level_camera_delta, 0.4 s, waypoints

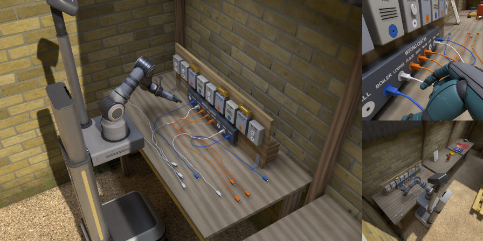R -34 1219 1709, 63 64 44, 57 0 -82, 32, tips 13 9 105, 13 70 106, 5 36 61. Base. Camera 1318, -1 63 78, 100 1 0

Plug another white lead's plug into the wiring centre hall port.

R328505526503446498501t500499500i500500500m500500501
